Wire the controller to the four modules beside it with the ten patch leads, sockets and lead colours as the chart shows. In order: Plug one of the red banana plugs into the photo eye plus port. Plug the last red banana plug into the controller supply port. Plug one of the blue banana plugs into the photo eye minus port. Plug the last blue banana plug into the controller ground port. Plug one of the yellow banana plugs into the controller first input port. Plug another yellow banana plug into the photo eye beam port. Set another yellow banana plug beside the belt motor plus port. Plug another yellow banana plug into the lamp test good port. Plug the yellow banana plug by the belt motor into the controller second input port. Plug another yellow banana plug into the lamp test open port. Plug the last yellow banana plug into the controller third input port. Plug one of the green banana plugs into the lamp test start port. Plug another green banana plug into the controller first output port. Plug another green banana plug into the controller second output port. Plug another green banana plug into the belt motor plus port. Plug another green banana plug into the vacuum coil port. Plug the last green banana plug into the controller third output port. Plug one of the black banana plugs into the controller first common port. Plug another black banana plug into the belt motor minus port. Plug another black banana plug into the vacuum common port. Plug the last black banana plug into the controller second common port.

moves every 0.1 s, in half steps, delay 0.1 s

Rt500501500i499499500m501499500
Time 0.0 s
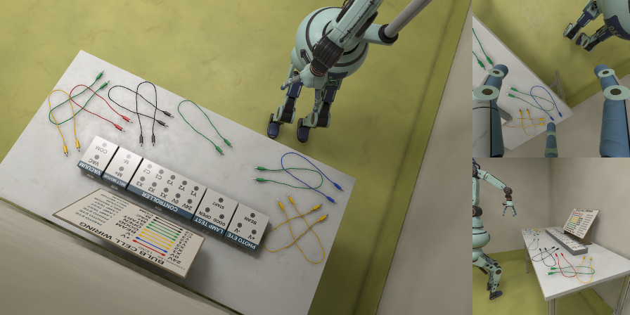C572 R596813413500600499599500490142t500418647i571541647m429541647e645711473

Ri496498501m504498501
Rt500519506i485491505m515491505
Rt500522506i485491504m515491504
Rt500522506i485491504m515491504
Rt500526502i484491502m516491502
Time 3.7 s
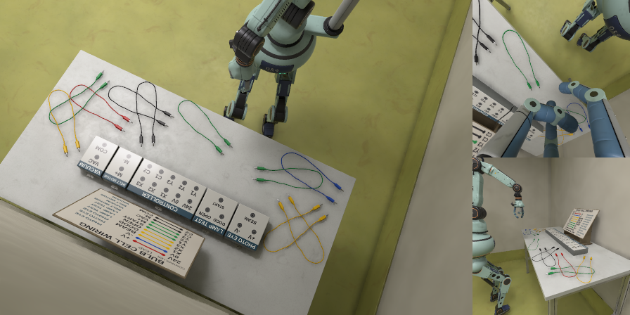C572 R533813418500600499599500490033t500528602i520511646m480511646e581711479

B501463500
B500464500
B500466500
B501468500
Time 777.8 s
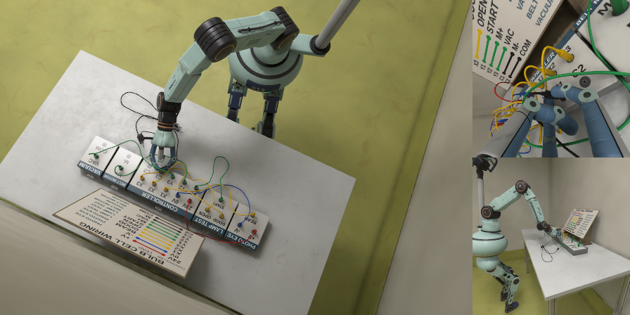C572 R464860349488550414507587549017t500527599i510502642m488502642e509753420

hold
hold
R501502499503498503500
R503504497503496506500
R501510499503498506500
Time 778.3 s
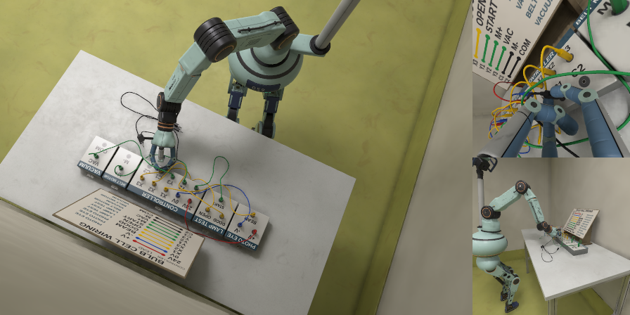C572 R464860349488550414506586550017t500527599i510501641m488501642e510753420

R501514501
hold
hold
hold
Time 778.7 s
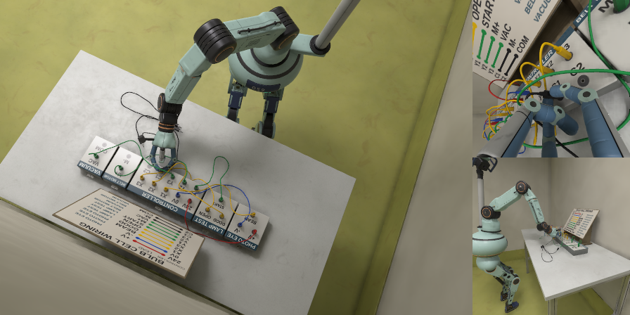C572 R464862349487551415503586551017t500527599i510500641m488500641e509754420

R499502499t500501502i506504499m494504499
hold
Rt500500499
R500500500i509505502m492505501
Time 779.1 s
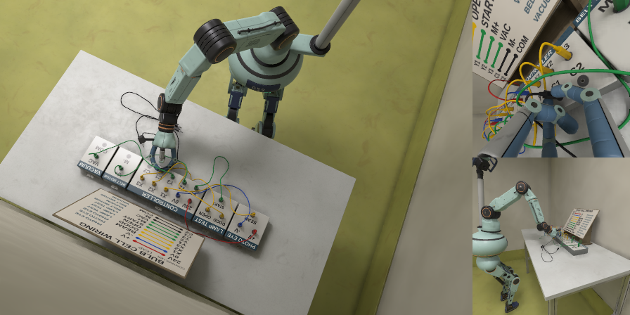C572 R464862349488551415503586551021t500528601i513503640m486502640e509754419

Ri505505505m497505504
Ri499503503m502503503
Ri496501502m505502502
Rt500500501i497501502m503501502
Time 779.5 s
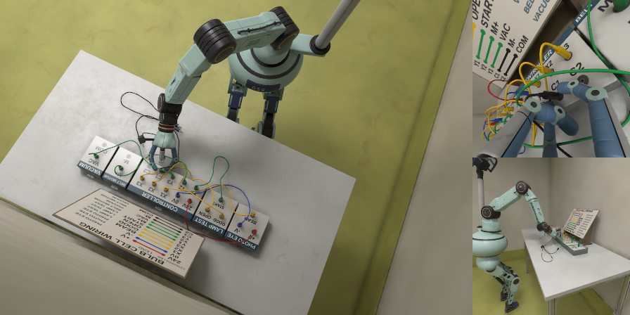C572 R464862349487551415503586551029t500527599i519508644m481507643e509754419

Rt500501502i500501503m501502503
Ri500501502m499502503
Rt500501502
Rt500500502
R500496500499500499500
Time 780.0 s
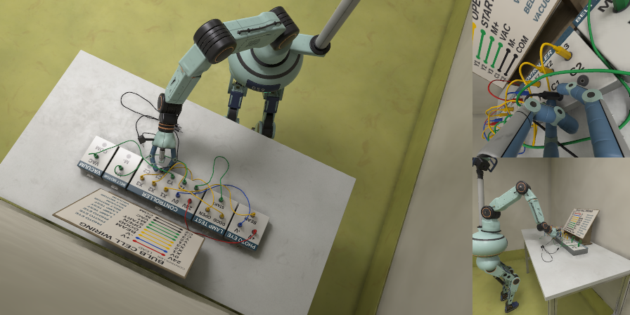C572 R464862349487551415503586551028t500528601i517509646m484509646e509754419

R501474499496502496500
R503454500491504494500
R503464500493502496500
hold
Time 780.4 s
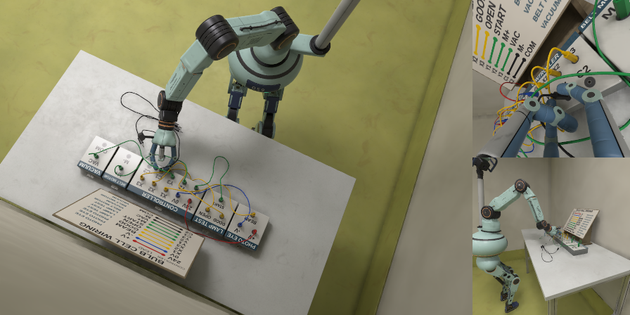C572 R465856349487548413507588547028t500528603i517509646m484510646e511751421

hold
hold
Ri494497500m506496500
Ri493496500m507496500
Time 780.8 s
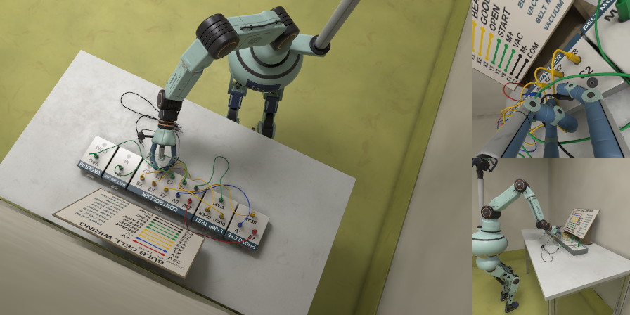C572 R465855349488547413507588547028t500528602i516509646m484510647e511750421

Ri492496499m508495499
Ri491495497m509495497
Ri493496497
Ri490495496m511494495
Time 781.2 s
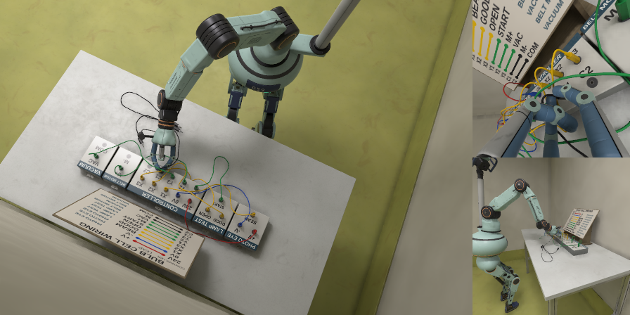C572 R465855349488547413507588547017t500528603i509505646m491505646e511750421

hold
Rm510496496
Rt500500497
hold
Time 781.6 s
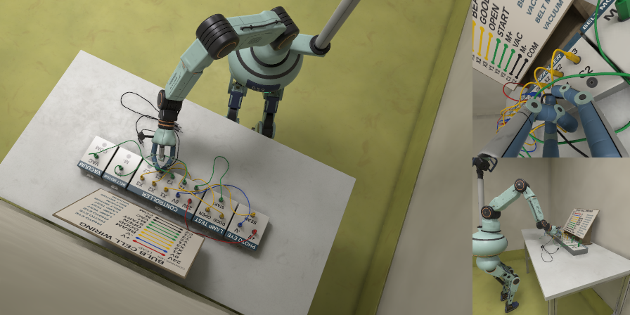C572 R465855349488547413507588547015t500528602i509504647m492503647e511750421

Ri490497495
hold
R500500500
R500508500
R500518500
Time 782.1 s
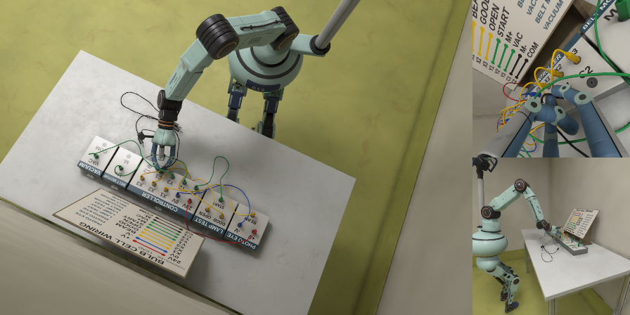C572 R465856348488547413507588547015t500528600i509503647m492503647e511750421

R497522500
R497524500
R500526500501502499500
R500526500i491505498
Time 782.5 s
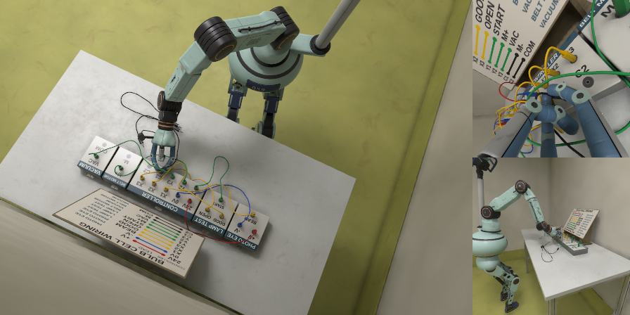C572 R464859349488547412507588546016t500528600i508495644m491495645e509753420

R501520501t500499499i492508500m510507498
R500516503i493510500
hold
Rt500500501
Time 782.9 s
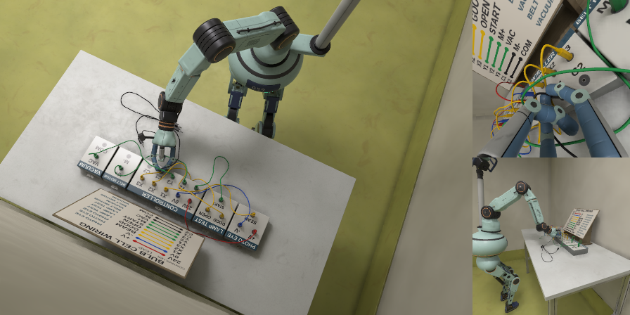C572 R464860349487547413507588546016t500527599i508494643m491494645e509754420

hold
hold
R500492497
R499474496
R500478497
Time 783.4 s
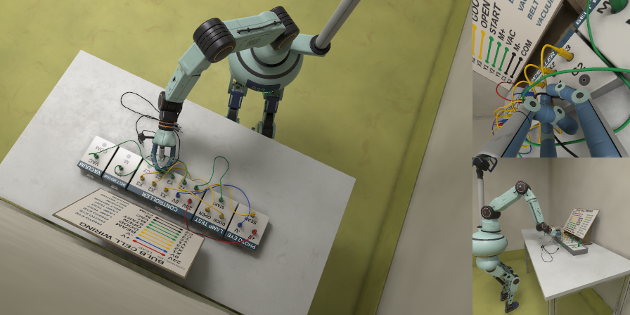C572 R464859349487547413507588547015t500527600i508497644m491497645e509753420

Rt500500499i492499496m510497495
R500496500i491495495m511493494
hold
hold
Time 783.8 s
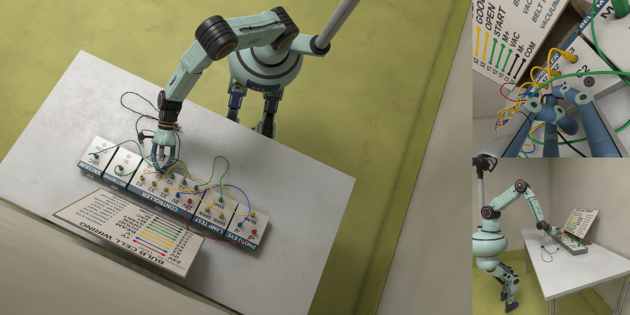C572 R464857349487548413508588547015t500527599i509504647m491504648e510751421

hold
R499494501t500500501
hold
R500496500
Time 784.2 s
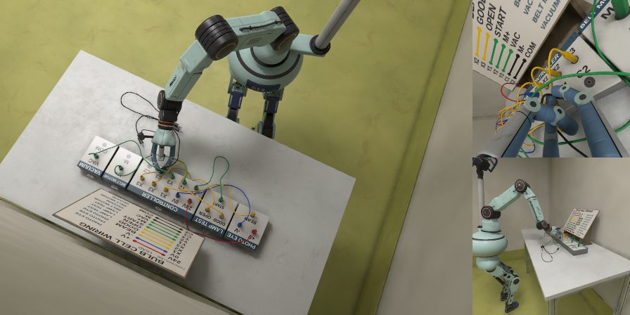C572 R464856349487548413508588547014t500527599i508503646m491504648e510751421

R500498500t500501502
Rt500501501
Rt500500499
Ri506504500m494504500
hold
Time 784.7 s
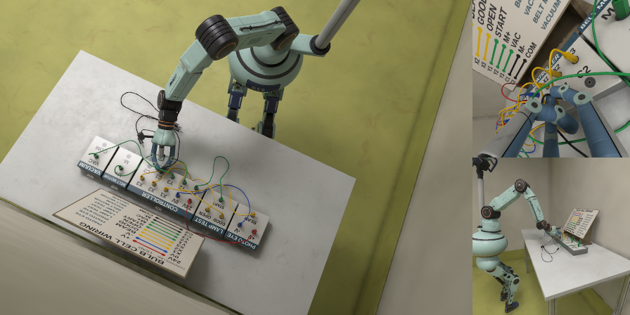C572 R464856349487548413508588547014t500528600i507502646m491504648e511751421

Ri506504500m494503500
Ri506504499m494503499
Rt500500501i507505501m493504500
Ri507505501
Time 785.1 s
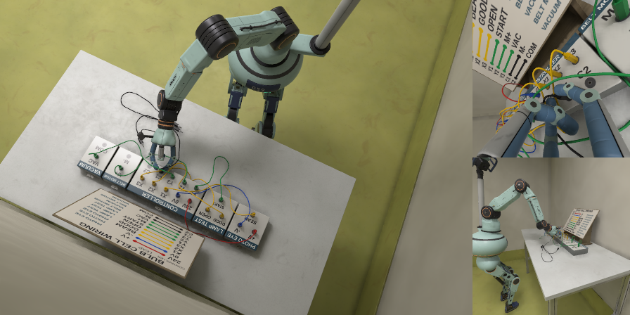C572 R464856349487547413508588547025t500527599i514507645m484508647e511751421

Rt500501502i504504502m497502500
Ri502502501
Rt500501502
Rt500500501
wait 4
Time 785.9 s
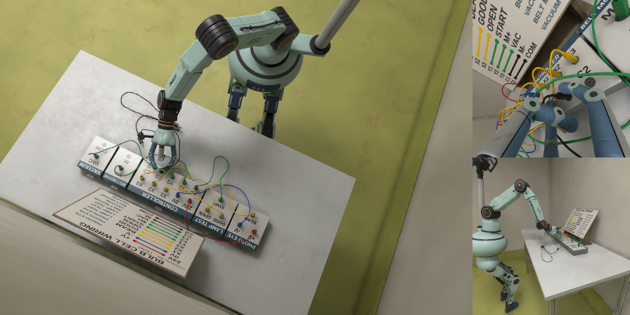C572 R464856349487548413508588547033t500528602i520511647m481511647e511751421

hold
R500502500
R500504500
hold
hold
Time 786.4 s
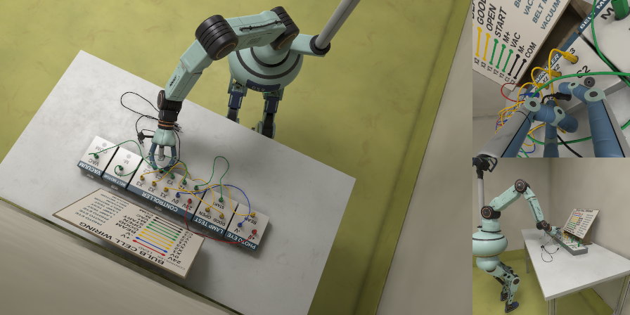C572 R464857349487548413508588547033t500528602i520511647m481511647e510751421

hold
R506484528501504499500
R509468554504506499500
R508466558506500506500
R506476545506492514500
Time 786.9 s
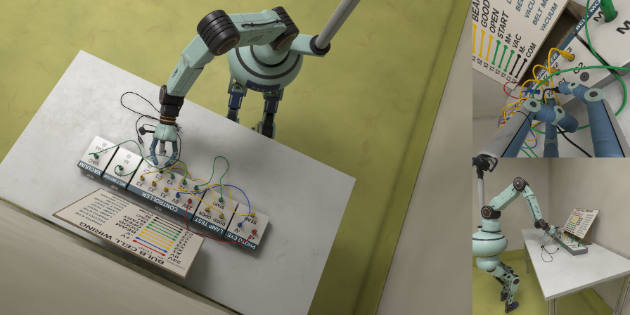C572 R465853355485549414509587548033t500528602i520511647m481511647e512746424

R503484531506484523500
R502488521506478528500
R499492518506474528500
R496496518506474528500
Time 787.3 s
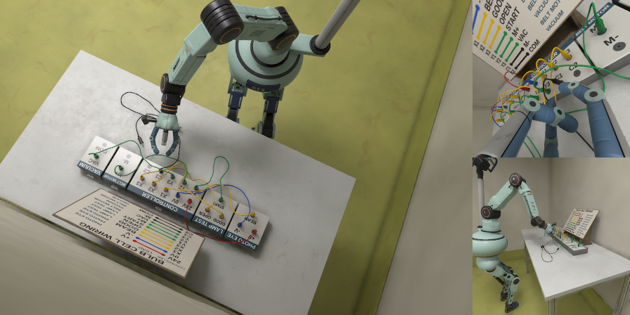C572 R466849362486550415490585552033t500528602i520511647m481511647e514741429

R492498517506476528500
R489500514506476528500
R490504513505474530500
R487504513505474530500
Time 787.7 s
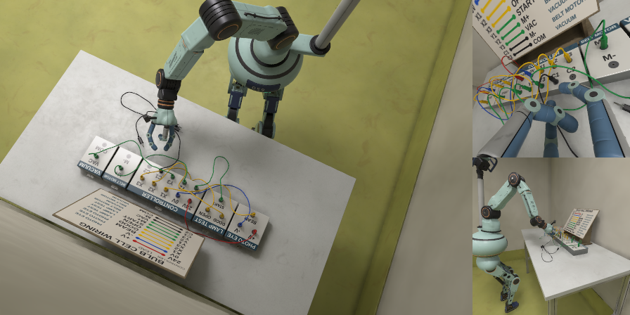C572 R464849367492552415459576551033t500528602i520511647m481511647e511742432

R487504513505476530500
R489506511503476528500
R487506510503476528500
R487504510503474528500
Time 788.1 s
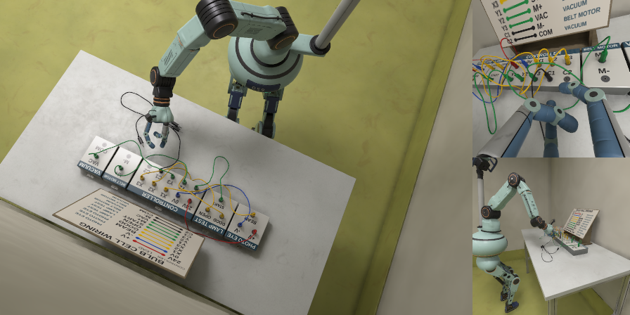C572 R462850369495553415437564544033t500528602i520511647m481511647e509743433

R490504510503474528500
R489506509503474528500
R487506510503474528500
R487504510503474528500
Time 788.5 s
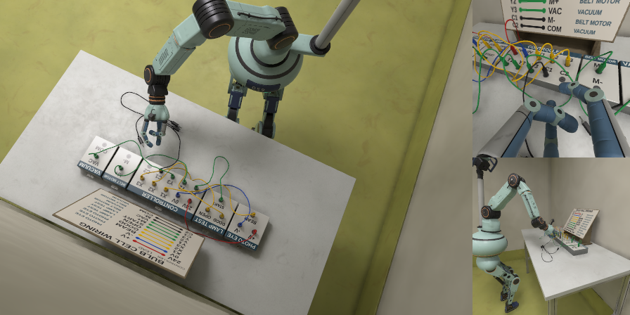C572 R460851371500555416417547531033t500528602i520511647m481511647e507745435

R489504509502476527500
R487506507502474527500
R489506509503474528500
R489506509502474527500
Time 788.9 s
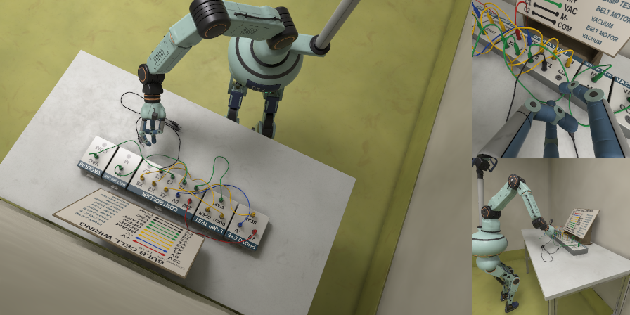C572 R457852373504557418405527514033t500528602i520511647m481511647e504746436

R490504507502474527500
R489504506502472527500
R487506507502472527500
R489506509502474527500
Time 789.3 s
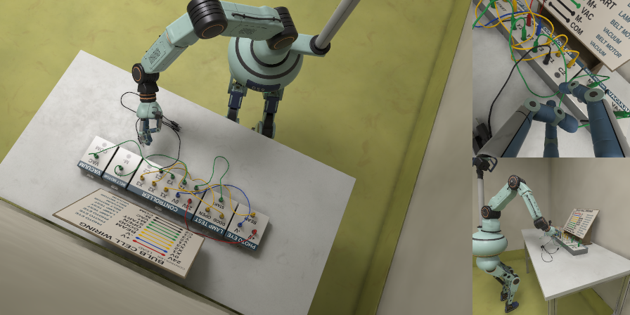C572 R455853375508559420400506494033t500528602i520511647m481511647e503748437

R490506507502474527500
R489506506502472527500
R487504507500472525500
R489506509500472525500
